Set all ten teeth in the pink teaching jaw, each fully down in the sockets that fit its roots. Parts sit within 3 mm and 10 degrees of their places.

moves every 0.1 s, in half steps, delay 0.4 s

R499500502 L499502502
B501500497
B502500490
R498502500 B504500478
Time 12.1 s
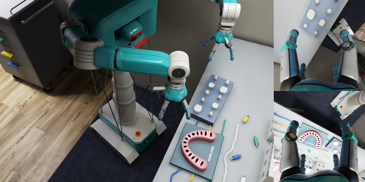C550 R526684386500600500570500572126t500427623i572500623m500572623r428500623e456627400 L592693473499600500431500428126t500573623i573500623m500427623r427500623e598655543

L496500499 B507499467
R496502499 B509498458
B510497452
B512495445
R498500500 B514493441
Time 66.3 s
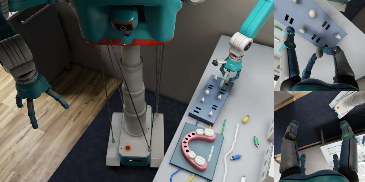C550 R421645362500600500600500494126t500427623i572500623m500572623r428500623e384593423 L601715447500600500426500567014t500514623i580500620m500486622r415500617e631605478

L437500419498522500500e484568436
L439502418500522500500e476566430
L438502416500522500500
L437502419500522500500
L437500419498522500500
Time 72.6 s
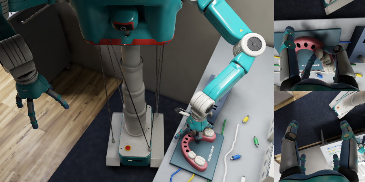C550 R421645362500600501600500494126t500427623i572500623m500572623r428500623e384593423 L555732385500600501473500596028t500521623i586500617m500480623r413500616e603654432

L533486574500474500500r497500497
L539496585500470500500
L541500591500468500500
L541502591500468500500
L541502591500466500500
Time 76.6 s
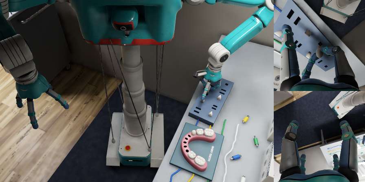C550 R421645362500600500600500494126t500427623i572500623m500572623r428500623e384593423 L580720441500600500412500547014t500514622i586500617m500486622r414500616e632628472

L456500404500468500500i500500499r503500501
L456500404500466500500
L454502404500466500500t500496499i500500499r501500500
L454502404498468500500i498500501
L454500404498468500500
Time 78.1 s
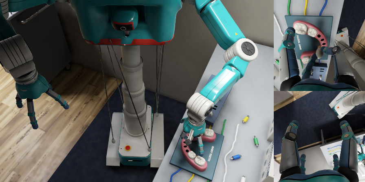C550 R421645362500600500600500494126t500427623i572500623m500572623r428500623e384593423 L546718368500600500407500462015t500514622i579500620m500486622r422500621e590656424

Lt500496499i501500499m500506498r499500499
L500504502i503500499m500506497r497500498
Lt500496498i504500498r496500498
hold
hold
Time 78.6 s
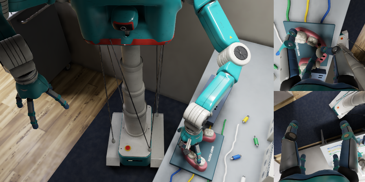C550 R421645362500600500600500494126t500427623i572500623m500572623r428500623e384593423 L545723365501600500408501461015t500514623i576500621m500486623r424500622e587658423

L500502502
L500506500499504502500
L500510498
L500510500
L499510502
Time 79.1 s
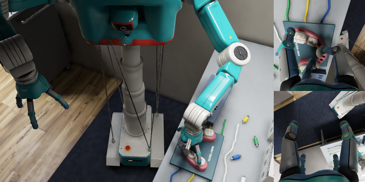C550 R421645362500600501600500494126t500427623i572500623m500572623r428500623e384593423 L545724365501600500408501461015t500515623i579500620m500486622r420500620e587658423

L500512502
L500512502
L500512502
L499512502
L499512502
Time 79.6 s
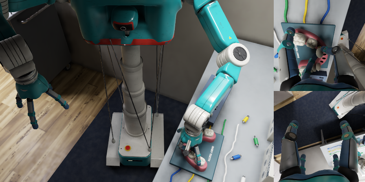C550 R421645362500600501600500494126t500427623i572500623m500572623r428500623e384593423 L545726365500600500407499462015t500515623i579500620m500486622r420500620e586659423

L500512502
L500512502
L500512502
L500512502
L500512502
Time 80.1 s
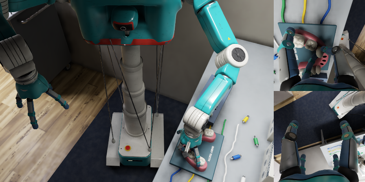C550 R421645362500600501600500494126t500427623i572500623m500572623r428500623e384593423 L545729365500600500407500462015t500515623i580500620m500486622r420500620e585660423

L499512502
L499510502
Lt500495498i501500500m500507497
Li500500501m500509496r501500500
Lt500494497i498500501m500511495r502500501
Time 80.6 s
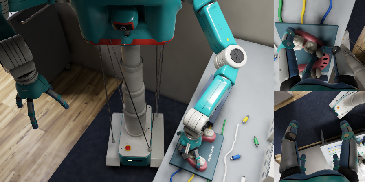C550 R421645362500600501600500494126t500427623i572500623m500572623r428500623e384593423 L545732365500600500407500462015t500514622i580500620m500485622r420500620e584661423

Lt500493496i496500502m500512494r503500501
L500502502t500492496i497500501m500513494r503500501
Li498500501r502500501
Li498500501r501500501
hold
L500502502
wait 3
Lt500494498m500509496
Lt500498499m500503499
Lt500501500m500499500
Lt500502500m500498500
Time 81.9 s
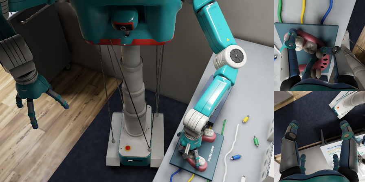C550 R421645362500600501600500494126t500427623i572500623m500572623r428500623e384593423 L545732365500600500407499462017t500515623i576500622m500484623r424500622e584661423

Lt500503500m500497500
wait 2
Lt500501500i509500495m500498500r491500495
L500496502t500506500i512500494m500495500r488500493
L499486502t500507500i514500492m500493500r486500491
L501474504500502500500i511500492r489500493
L510464516500510500500t500503501i508500493r492500494
L522462532500520500500i507500494r494500495
L540474552500532500500i507500494r497500497
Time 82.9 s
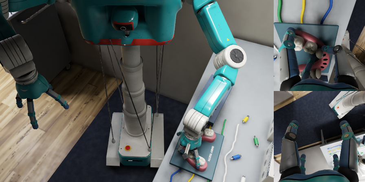C550 R421645362500600501600500494126t500427623i572500623m500572623r428500623e384593423 L545732365500600500407499462027t500520623i585500617m500480623r416500617e585661423

L552488570502542500500t500499500i505500495
L557498581502550500500t500495499i502500498m500505499
L559500582500552500500t500498500i502500498m500502501r496500496
L562502584500552500500t500495498i502500498m500505498r496500497
L560502584502550500500t500501500i503500497m500500501
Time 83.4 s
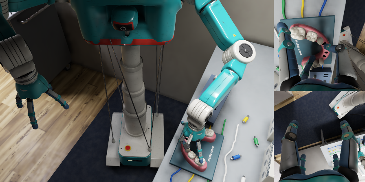C550 R421645362500600501600500494126t500427623i572500623m500572623r428500623e384593423 L551723373500600499402500481036t500525623i594500610m500475623r408500612e599656430

L560504584502550500500
L557504581500548500500r498500498
L550508570500542500500
L538512554500532500500
L526516537500516500500
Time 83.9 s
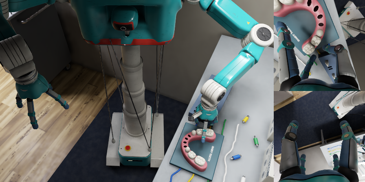C550 R421645362500600501600500494126t500427623i572500623m500572623r428500623e384593423 L567723396500600500404500528029t500521622i593500611m500479622r405500610e618648446

L515518521
L509518510502500500500
L503514505
L500508502
hold
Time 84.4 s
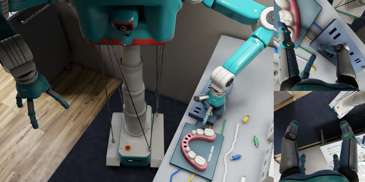C550 R421645362500600501600500494126t500427623i572500623m500572623r428500623e384593423 L578725411500600500416500555031t500522623i593500611m500478623r404500609e625642456

hold
hold
hold
L500510502498500500500t500499500m500501499
L500520502t500497499i503500498m500506498r501500501
L500528502t500497500i503500497m500504500r499500500
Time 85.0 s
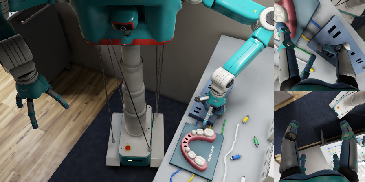C550 R421645362500600500600500494126t500427623i572500623m500572623r428500623e384593423 L579728412500600501416500555031t500522623i593500611m500478623r404500609e625642456

L500528502t500492500i503500497m500508500
L500524502t500497500m500501500
L500518502t500495498i499500501m500507497r502500501
L500510502t500496500i501500499m500504500r500500499
L500504500t500497501m500503501
Li501500499
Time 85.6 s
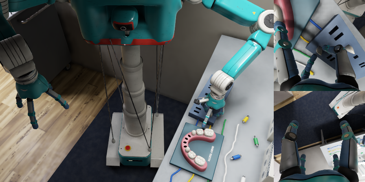C550 R421645362500600500600500494126t500427623i572500623m500572623r428500623e384593423 L579733412500600500416500555021t500517623i595500609m500483623r404500609e624646456

Lt500500499m500503498r497500497
L500498502t500495496i497500503m500509494r499500499
L500486502t500491494i495500504m500515491r502500501
L499468502500498500500i495500504m500512493r504500503
L498446499500496500500i495500504m500512494r504500503
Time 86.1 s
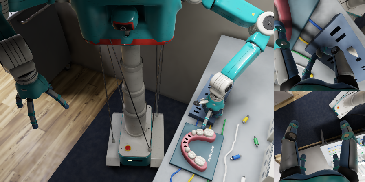C550 R421645362500600500600500494126t500427623i572500623m500572623r428500623e384593423 L579735411500600500416500555014t500514623i596500608m500486623r407500612e623647456

L492430494500494500500i495500504r503500502
L478434479500490500500i495500504
L462448462500486500500t500491496i494500504
L443468444500484502500i494500504r499500499
L432488432500484500500i494500504
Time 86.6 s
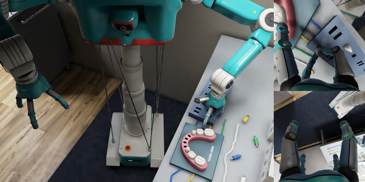C550 R421645362500600501600500494126t500427623i572500623m500572623r428500623e384593423 L578726411500600500415500553011t500513622i591500613m500489621r414500617e625640456

L426498426500482500500t500491495i494500503
L426500424500482500500
L426500426500482500500
L429502431500484500500i497500502m500513493
L438512441498486500500i496500502
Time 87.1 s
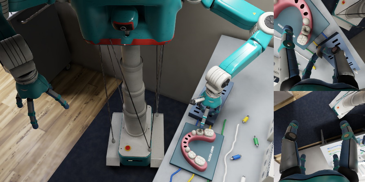C550 R421645362500600500600500494126t500427623i572500623m500572623r428500623e384593423 L565716397500600500409500541011t500513622i583500619m500488621r419500620e615646441

L452524454498488500500
L473530474i499500500
L489530490i499500500
L498524499
L498518500
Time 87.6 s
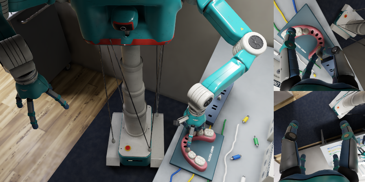C550 R421645362500600500600500494126t500427623i572500623m500572623r428500623e384593423 L546717378500600500403500526011t500513622i577500622m500488622r419500620e597653426

hold
L500504502
hold
hold
hold
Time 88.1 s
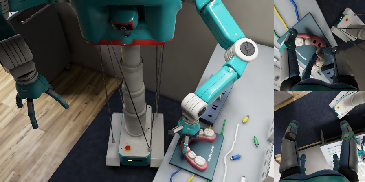C550 R421645362500600500600500494126t500427623i572500623m500572623r428500623e384593423 L544723375499600500403499525011t500513622i575500622m500488622r419500620e593656425

hold
L499504502500500498500
L499508502
L499510502
L500512502
L500512502
L500512502
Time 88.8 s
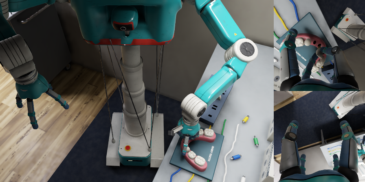C550 R421645362500600501600500494126t500427623i572500623m500572623r428500623e384593423 L544724375500600500403500525011t500513622i575500622m500488622r419500620e593656425

L500512502
L500512502
L500512502
L500512502
L500512502
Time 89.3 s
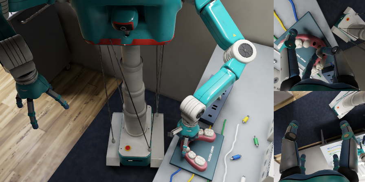C550 R421645362500600501600500494126t500427623i572500623m500572623r428500623e384593423 L544727375500600500403500525011t500513622i575500622m500488622r419500620e592657426

L500512502
L500512502
L500512502
L500512502
L500510502
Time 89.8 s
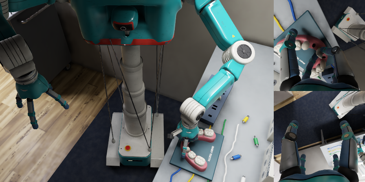C550 R421645362500600501600500494126t500427623i572500623m500572623r428500623e384593423 L544730375500600500403500525011t500513622i575500622m500488622r419500620e592658426

L498506500
L498504500
hold
hold
Lt500496498m500507497r498500499
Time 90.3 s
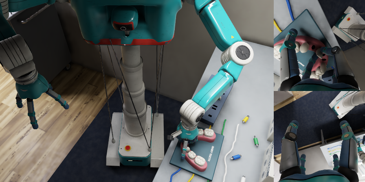C550 R421645362500600501600500494126t500427623i572500623m500572623r428500623e384593423 L544733375500600500403500525011t500512622i575500622m500488622r419500620e591659426

Lt500501500m500501500r499500500
Lt500502500m500499500
Lt500502500m500498500
hold
Li501500499
L500494502t500506500i509500496m500493500r494500496
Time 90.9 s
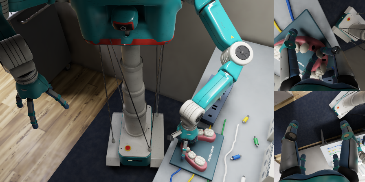C550 R421645362500600500600500494126t500427623i572500623m500572623r428500623e384593423 L544733375500600500403501525013t500513622i575500622m500487622r419500620e591659426

L500480502t500507501i512500494m500492501r491500494
L504466509500502500500i515500491r489500492
L511458520500504500500t500504501i511500493r490500492
L520464538500506500500i509500493r493500494
L531478560500510500500i506500495r494500495e554490536
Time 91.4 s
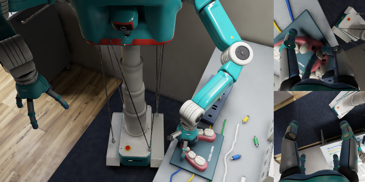C550 R421645362500600501600500494126t500427623i572500623m500572623r428500623e384593423 L544732375500600500403500525021t500517622i579500620m500483622r417500618e591659426

L540490577500514500500i504500496
L544498586502514500500r497500497
L547502589502514500500
L546502587500514500500i501500499r499500499
L544502588500514500500
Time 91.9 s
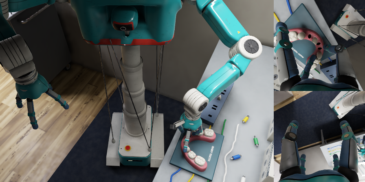C550 R421645362500600501600500494126t500427623i572500623m500572623r428500623e384593423 L549723385500600499405500531032t500523623i594500610m500478623r406500611e604655433

L545502590500516502500
L546504587502516501500
L544504586502514500500
L540506577500512500500
L533510566500510500500
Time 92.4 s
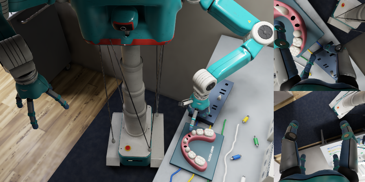C550 R421645362500600501600500494126t500427623i572500623m500572623r428500623e384593423 L561723409500600499410501544032t500523623i596500609m500478623r404500608e620648449

L524514548500506500500
L516518531
L508518517
L504516507
L500512502
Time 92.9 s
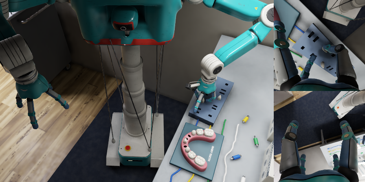C550 R421645362500600501600500494126t500427623i572500623m500572623r428500623e384593423 L572724430500600500416500554032t500523623i596500609m500478623r403500608e628639463

hold
hold
L500502500
hold
hold
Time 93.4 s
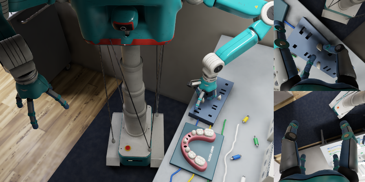C550 R421645362500600501600500494126t500427623i572500623m500572623r428500623e384593423 L573728433500600500416500554032t500523623i596500609m500478623r403500608e628640464

hold
L500510502t500499500m500502500
L500520502500502500500t500496499i500500501m500507498r502500502
L500528502t500496500i501500500m500505500r501500500
L500530502t500492500m500508500
L499524502t500496500m500501500
L500518500t500496498i498500501m500507497r499500499
L500510500500500500500t500496500i499500500m500504500r497500497
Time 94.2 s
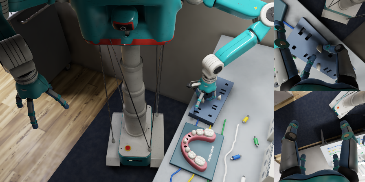C550 R421645362500600500600500494126t500427623i572500623m500572623r428500623e384593423 L573730432500600500416500555027t500521623i596500608m500481622r404500609e627643464

Lt500497501m500503501
Lt500502501m500497501
Lt500499498i502500498m500505497r497500498
L500500502t500494496i501500500m500511493r500500499
L500488502t500488495i497500502m500517492r503500502
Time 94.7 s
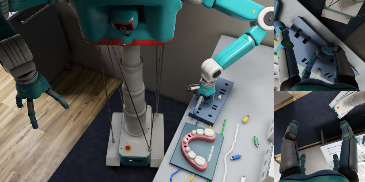C550 R421645362500600500600500494126t500427623i572500623m500572623r428500623e384593423 L573735432500600500416500555014t500514622i593500611m500487622r407500612e627645464

L500470500t500489495i496500503m500514493r505500504
L498448499t500491496i495500504m500510495r505500504
L496432493t500495498i494500504m500506498r506500504
L488434476500502500500t500496498m500504498r506500504
L477446456i498500501m500505498r505500503
